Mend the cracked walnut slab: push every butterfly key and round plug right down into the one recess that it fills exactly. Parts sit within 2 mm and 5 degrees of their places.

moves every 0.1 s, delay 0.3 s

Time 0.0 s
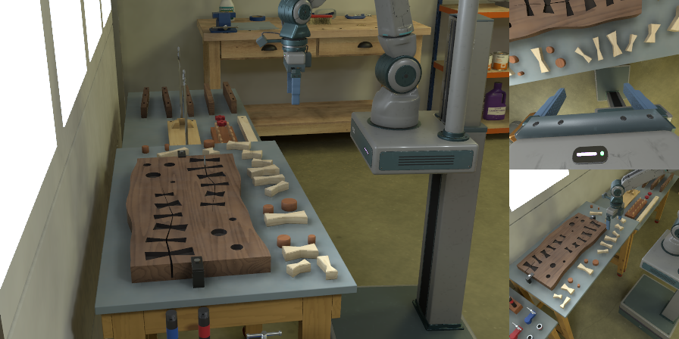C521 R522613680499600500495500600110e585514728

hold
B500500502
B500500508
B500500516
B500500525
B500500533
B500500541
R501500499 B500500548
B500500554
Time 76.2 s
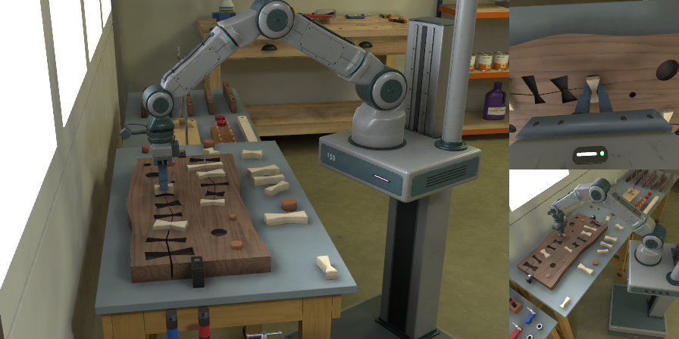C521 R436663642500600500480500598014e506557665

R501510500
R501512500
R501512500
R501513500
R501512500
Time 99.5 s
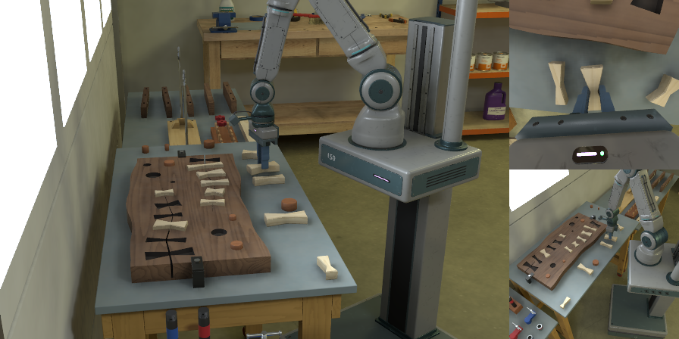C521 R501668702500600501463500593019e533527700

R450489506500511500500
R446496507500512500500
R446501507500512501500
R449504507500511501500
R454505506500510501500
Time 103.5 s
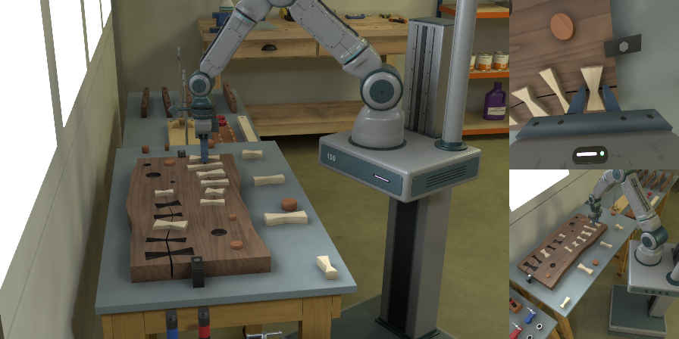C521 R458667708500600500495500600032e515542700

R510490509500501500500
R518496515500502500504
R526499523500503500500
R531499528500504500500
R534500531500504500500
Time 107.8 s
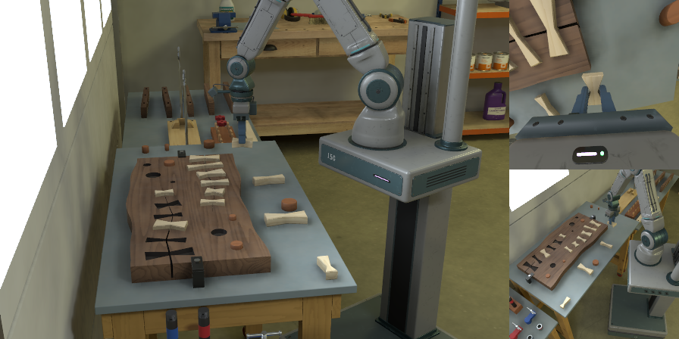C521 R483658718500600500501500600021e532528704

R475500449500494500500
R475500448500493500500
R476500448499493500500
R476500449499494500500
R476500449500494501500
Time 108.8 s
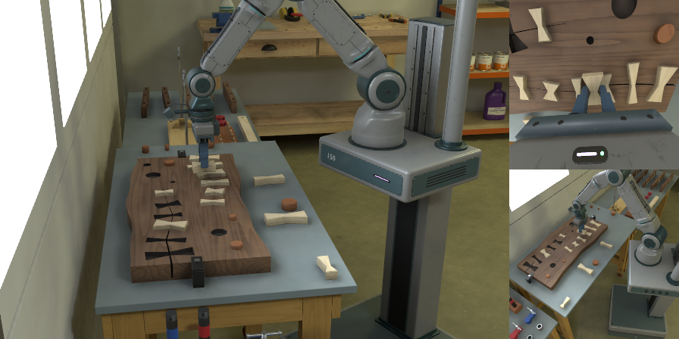C521 R458657663500600500477500597021e519538679

R476501449500494501500
R477503452500494500500
R479505456499494500500
R485505467
R491504480500498501500
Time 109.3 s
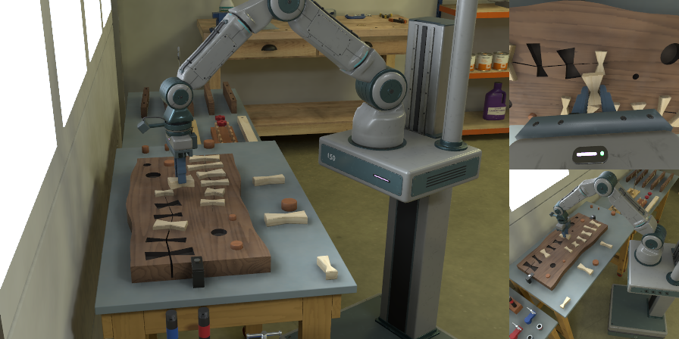C521 R446658636500600501467499594021e512550666

R496502492
R498501498500499500500
hold
hold
hold
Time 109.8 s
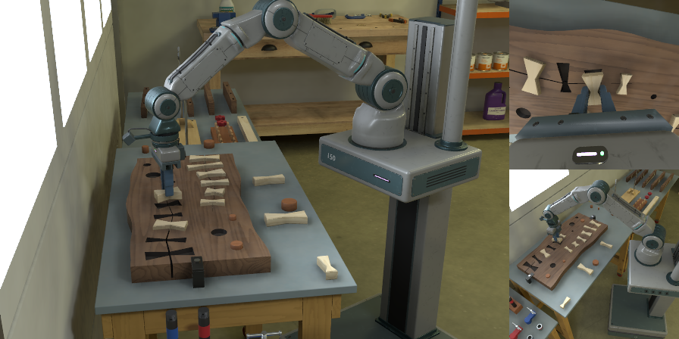C521 R441660626500600500463500593021e509556660

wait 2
R500504500
R500509499
R500510499
R500508500
R501507501
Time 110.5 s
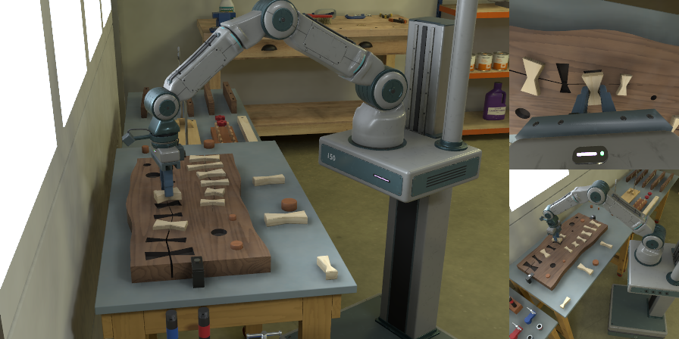C521 R441661626500600500463500593021e508557660

R501508501
R500509500
R500509500
R500509500
R501509500
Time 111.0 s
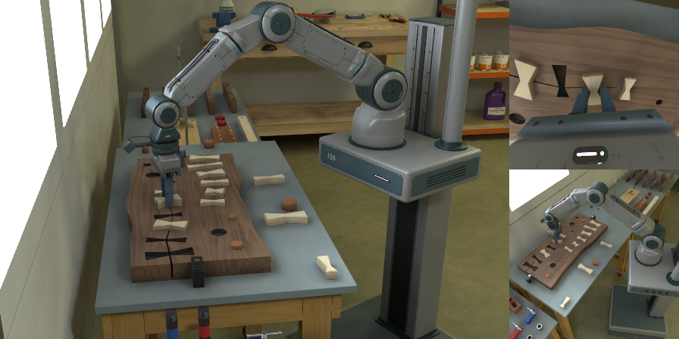C521 R441665626500600500463500593021e507559660

R501509500
R501511500
R501512500
hold
hold
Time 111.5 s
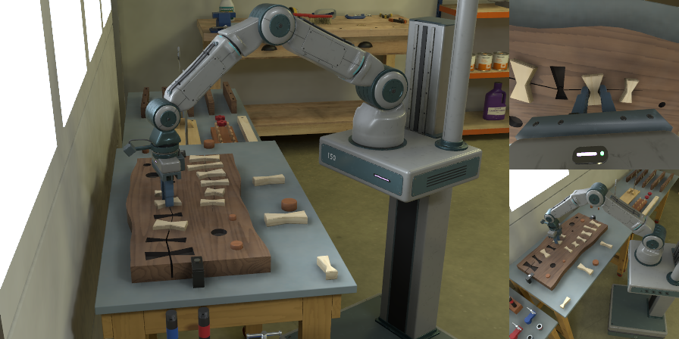C521 R441667626499600500463500593021e506560659

R501506500
R500501500500500499513
R500500500
hold
R501498500
hold
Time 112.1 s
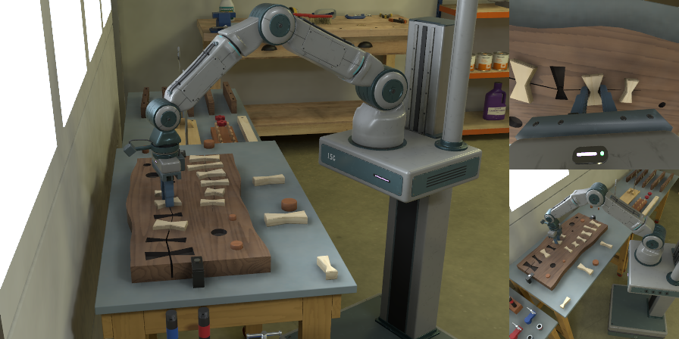C521 R441667626500600500463500593034e506560660

R500495500
R500491500
R501487501
R503487503500501500497
R511491510500501500497
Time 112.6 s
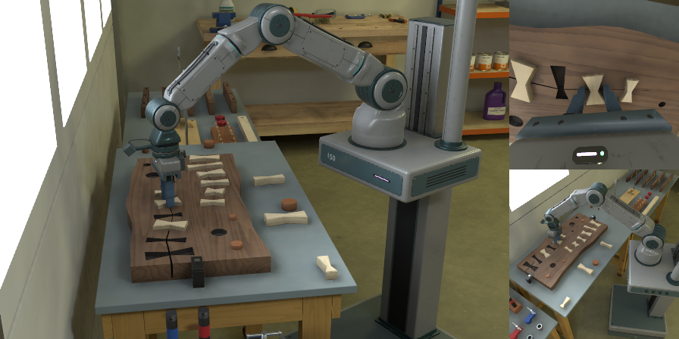C521 R441666626500600500463500593034e507559660

R520497519500501500500
R530499527500502500500
R536499532500502500500
R539499535500502500500
R540499536500502500500
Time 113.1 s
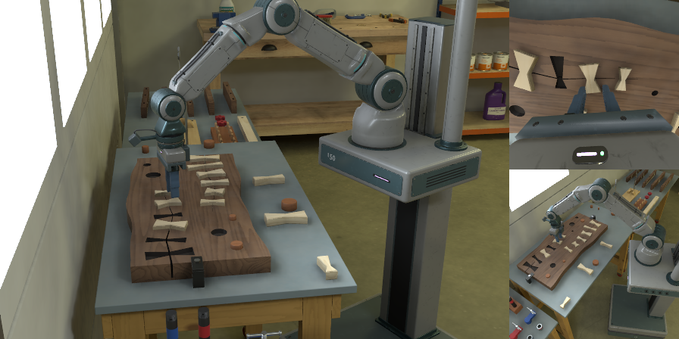C521 R447661632500600500464500593031e512550664

R540500536500503499500
R539500536500503499500
R539500536
R539499536500502500500
R540499535500503500500
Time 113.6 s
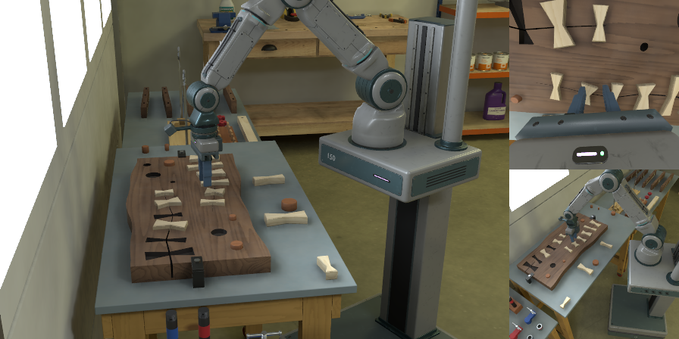C521 R467661650500600500469500595031e522536673

R540500535
R539501535501502499500
R539502535501503499500
R537504533
R534507530500502500500
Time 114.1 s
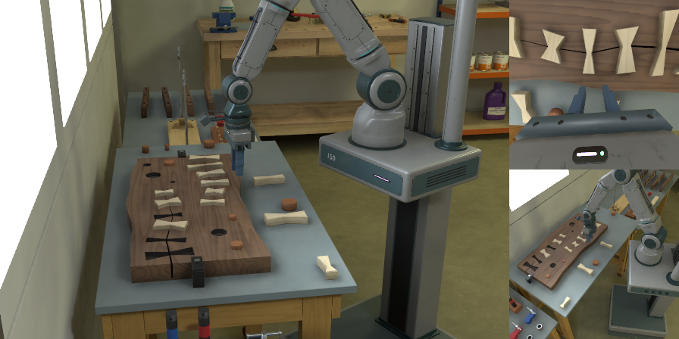C521 R488661669499600500472500596031e533527682

R525507522
R515506514
R507503507
R502501502
hold
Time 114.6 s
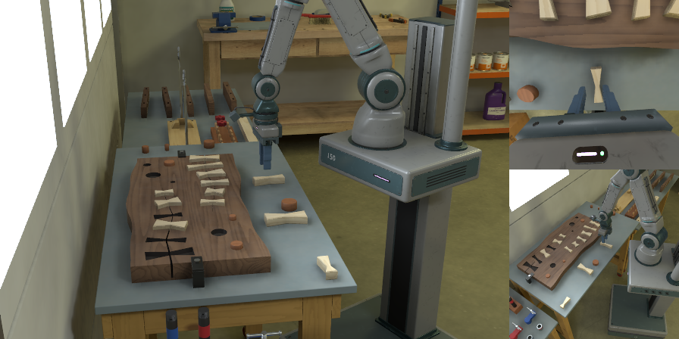C521 R505664684499600500475500597031e537524688

hold
hold
hold
hold
R500511500500501500500
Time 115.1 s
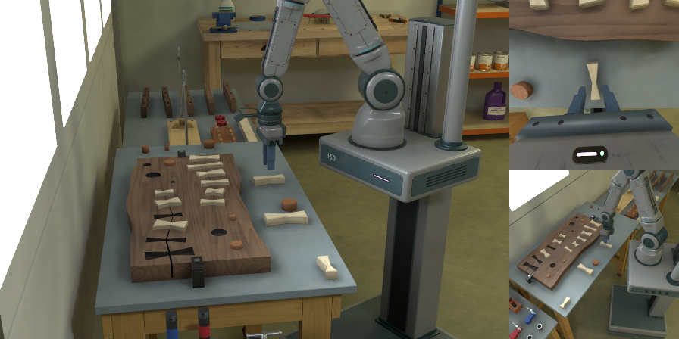C521 R506665685500600500475500597031e537524688

R500521500499501499500
R499522500
R499517501500500500500
R501510500
R501505500
R500502500
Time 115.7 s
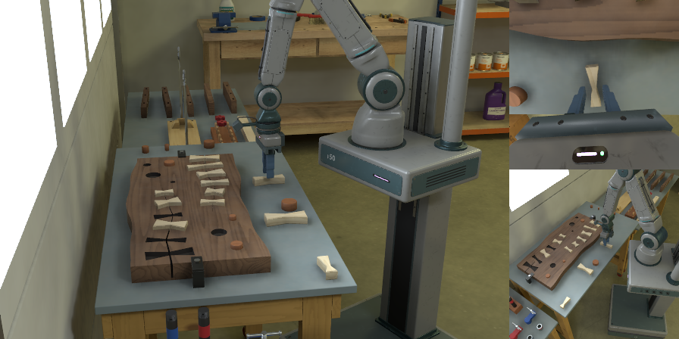C521 R505673685500600500476501597031e528529688

hold
hold
R500499500500500500469
hold
R500500500
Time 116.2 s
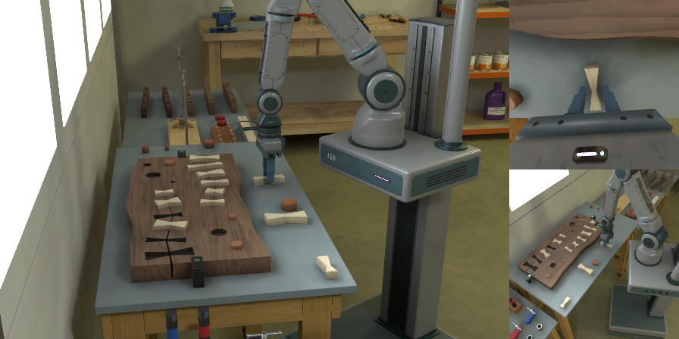C521 R506674685500600500476500597031e527531688

hold
R500499500
R500496500
R499490499
R497480494
R493472487500501500500
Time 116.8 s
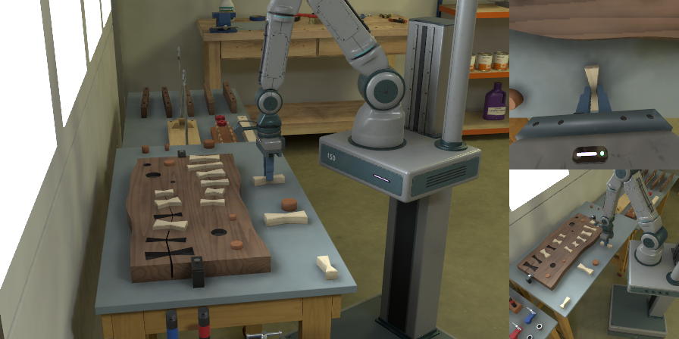C521 R506674685500600500476500597012e528530688

R486469474500502500500
R479472463500503500500e517491487
R474480456500503500500
R472489453500503500500
R472496451500503500500
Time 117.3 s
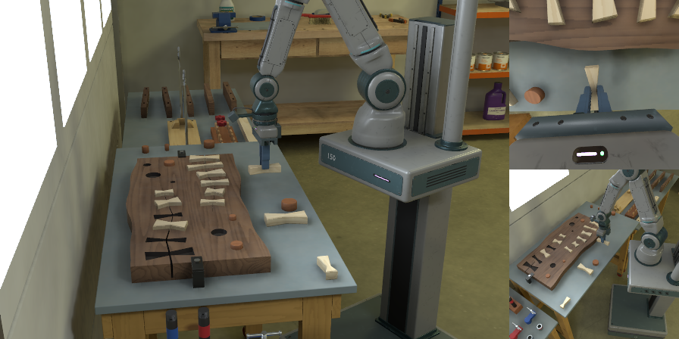C521 R500660675500600500479500598012e538523684

R472499450500503500500
R473500451500503500500
R473500451500503501500
R472500451500503501500
R472500451499503501500
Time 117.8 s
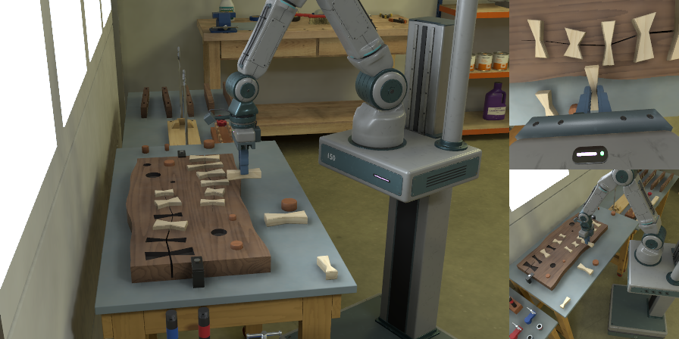C521 R486657649501600500484500599012e533528671

R472501451499503500500
R473501451500503500500
R473500451500503501500
R472500451500504501500
R472500451
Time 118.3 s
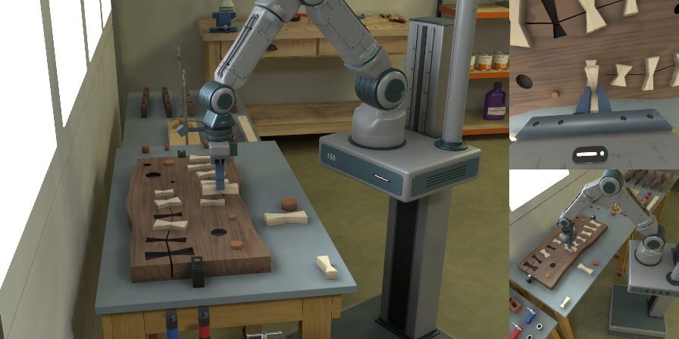C521 R471657623501600500490500599012e526539657

R472501450500503500500
R473501450499503501500
R473501451499503501500
R473502454500503501500
R476505458500503501500
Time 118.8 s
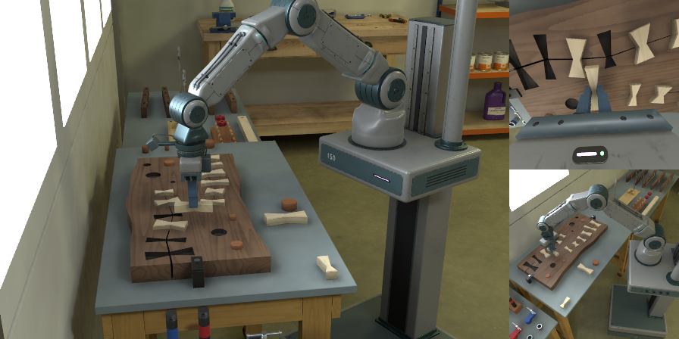C521 R457657597501600500496500600012e518556643

R482505468499502501500
R489503480
R494501491
R498500497500501500500
hold
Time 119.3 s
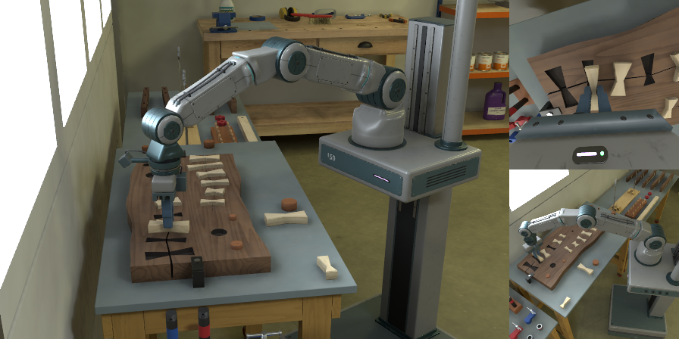C521 R447659579500600500500500600012e513579632

hold
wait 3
R499504501
R498509501
R499511501500499500500
R500509500
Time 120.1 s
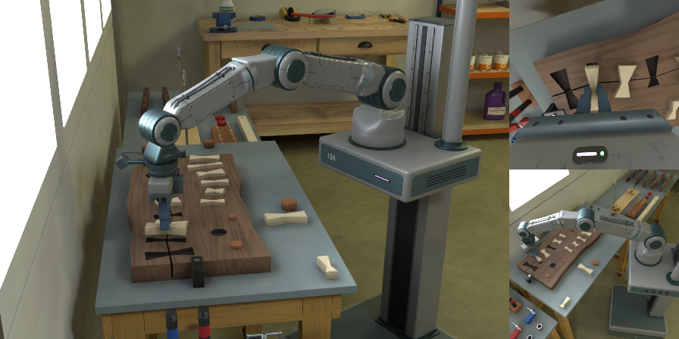C521 R446659578500600500501500600012e512581632

R500507500
R500507500
R500508500
R500510501
R500512501
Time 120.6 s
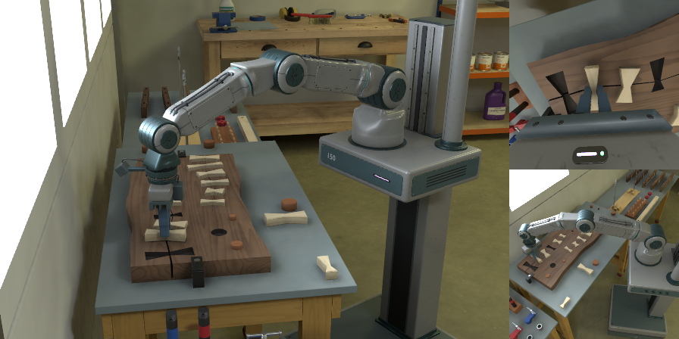C521 R446664578500600500500500600012e512584632

R500513501
R500513501
R500514501
hold
hold
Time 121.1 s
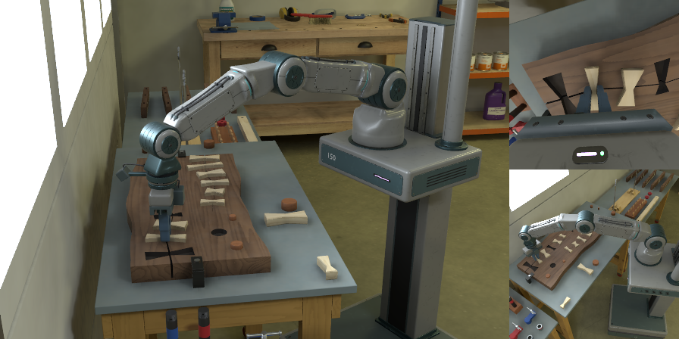C521 R446667578500600500500500600012e512585632

hold
R500507500
R500501500501500499513
R500500500
hold
hold
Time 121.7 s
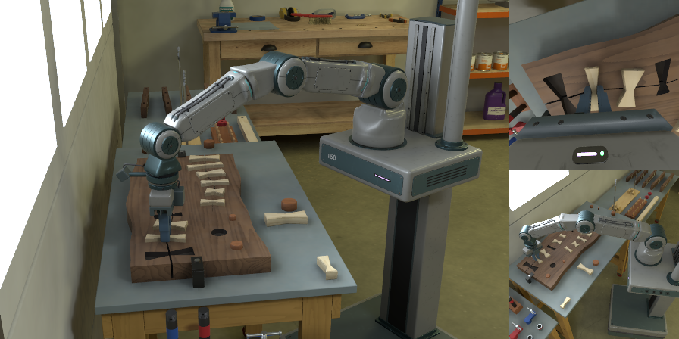C521 R446667578500600500500500600014e512585631

R500498500
R500495500
R500491500499501500503
R502487500
R505486499500502500500
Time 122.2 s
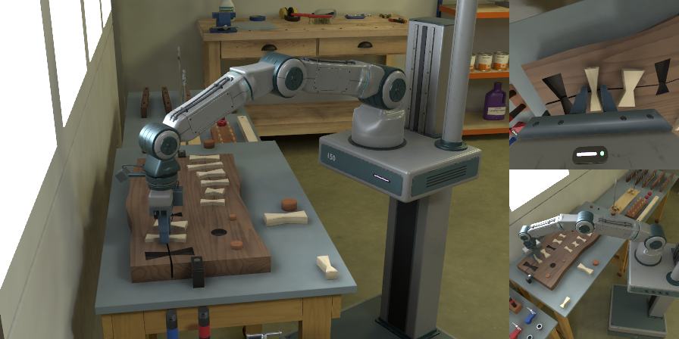C521 R446667578500600500500500600025e512585631

R515490497501507500500
R528496494500512500505
R541498490500517501500
R550499489500521501500
R554500488500524500500
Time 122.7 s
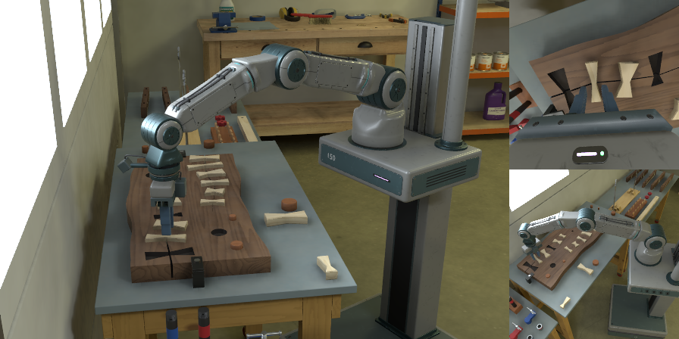C521 R450661577500600500508500600033e516576631

R555500488500524500500
R554499488500524500500
R555499487500524500500
R555500487500524500500
R555500488500524500500
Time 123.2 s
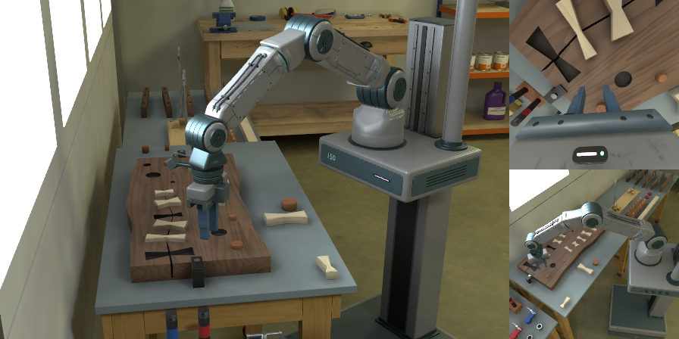C521 R477661571500600500545500589033e533559625

R554499488500524500500
R554499487500524500500
R554501487500524500500
R554502487500524500500e534493493
R552505489500523500500
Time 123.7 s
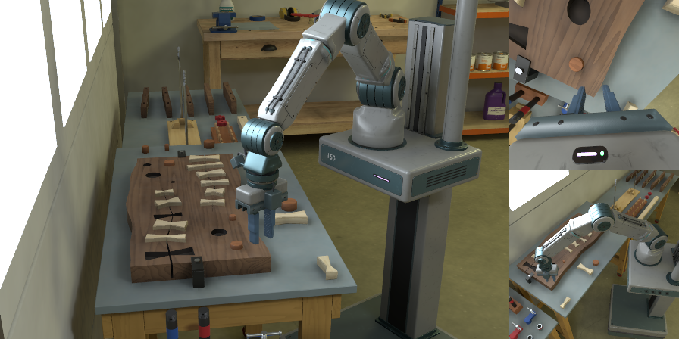C521 R506661564500600500579501561033e552551620

R546507490500521500500
R534507492500515500500
R521506495500509500500
R509503498500504500500
hold
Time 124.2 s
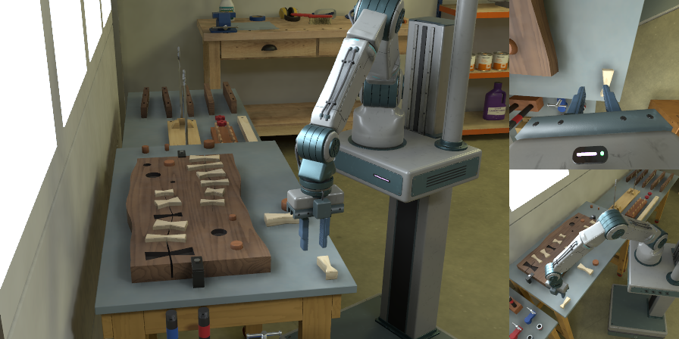C521 R532663558500600500597500525033e569549616

hold
hold
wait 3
R500511500500501499500
R501521500
R501523500
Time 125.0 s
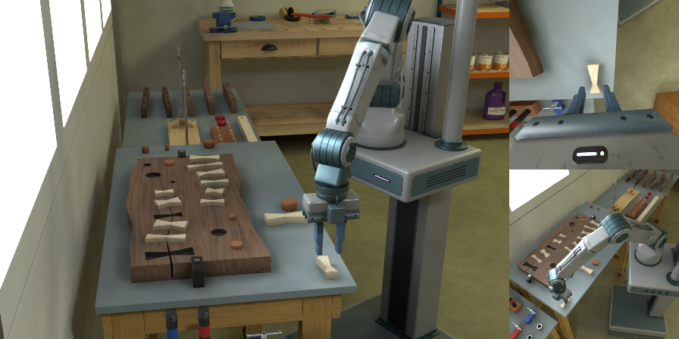C521 R536664557500600500598500520033e570549615

R500517500
R500510501
R500505500500500500467
R500502500
hold
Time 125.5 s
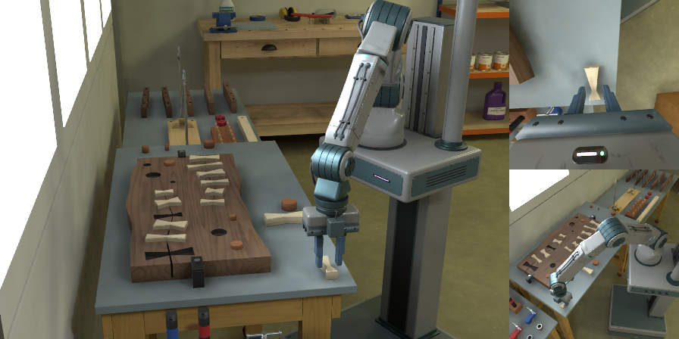C521 R536673557500600500598500519033e569555612

hold
hold
R498496501500499500500
R496490503500498500500
R487480508500494500500
R478472513500489500500
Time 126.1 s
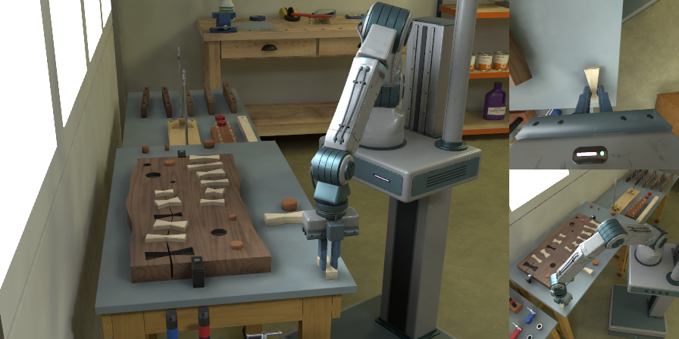C521 R536674557500600500598500519014e569555612

R467469519500483500500
R460471524501479500500
R457479526501478499500
R456488526500478499500
R456496526500478500500
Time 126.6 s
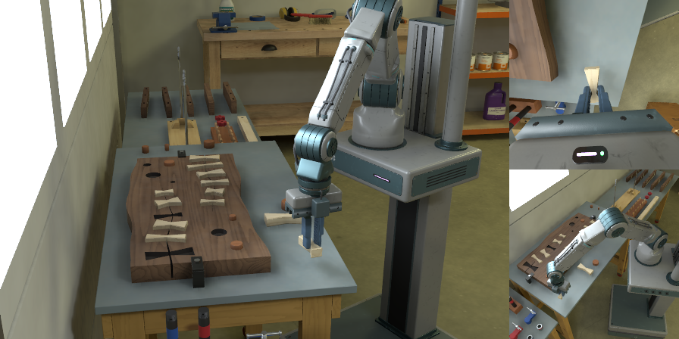C521 R523660565500600500591500542014e561546621

R456498526500478500500
R456500526500477500500
R456500526500477500500
R456500526500478500500
R456500526500478500500
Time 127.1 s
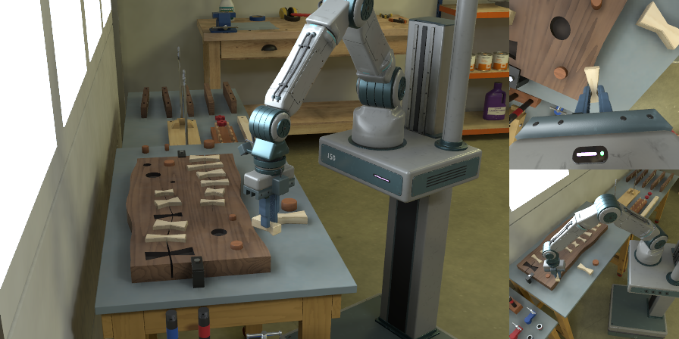C521 R500657579500600500567500574014e546544629

R456500526500477500500
R457500526500477499500
R456500526500478500500
R456500526500478500500
R456501525500477500500
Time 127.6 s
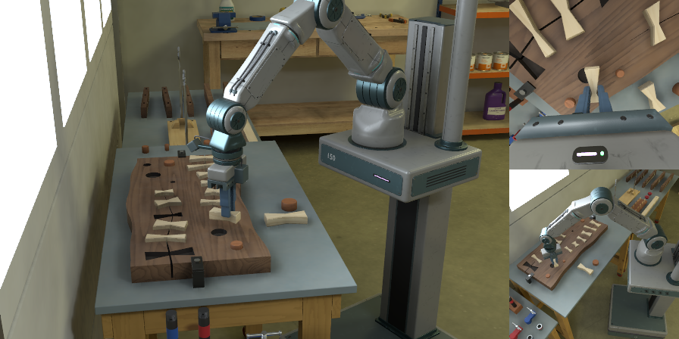C521 R476657592500600500531500595014e530547638

R456501525500477500500
R459503524499479500500
R463505522499481500500
R473505516500486500500
R483504510500491500500
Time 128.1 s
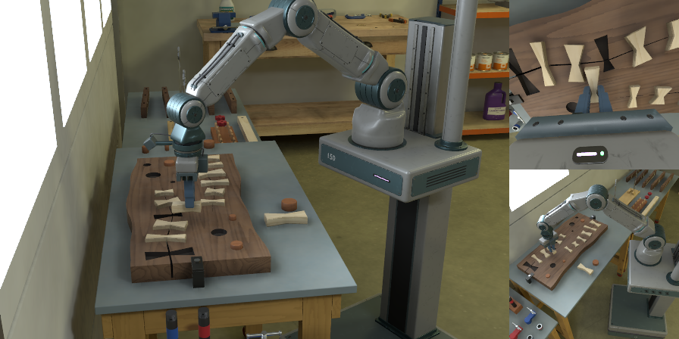C521 R453658606500600500491500600014e516554648

R492502504
R498500502500499500500
hold
hold
R500500500
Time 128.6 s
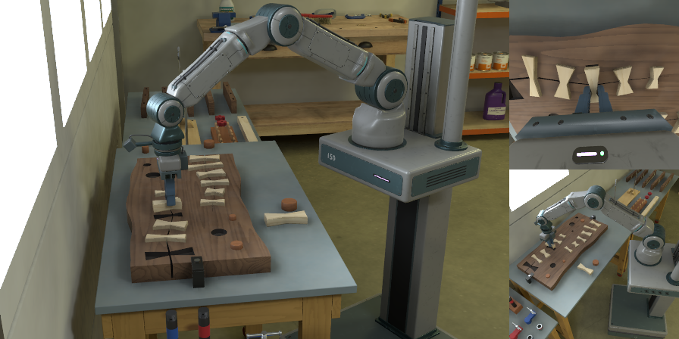C521 R445659611500600500477500597014e511559652

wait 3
R500505500
R500510499500499500500
R500511499
R500508500
R500507501
